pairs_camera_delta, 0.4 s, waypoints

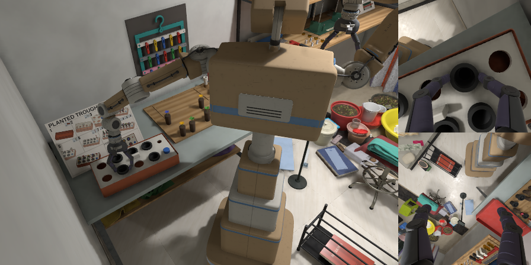R 602 -347 1252, 5 75 66, -95 -17 27, 126, tips 0 -74 146, 0 74 147. L -372 173 1412, 11 91 40, -98 16 -9, 51, tips 0 34 146, 0 -34 146. Base. Camera 1127, -5 -75 -66

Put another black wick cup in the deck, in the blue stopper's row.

R: position x=+0 y=+0 z=+0 rotation rx=+0.0 ry=-0.1 rz=+0.1 | L: position x=+0 y=+1 z=+1 rotation rx=-0.1 ry=+0.0 rz=+0.1 grip=+13 thumb thumb_x=+0 thumb_y=+8 thumb_z=+0 index index_x=+0 index_y=-8 index_z=+0
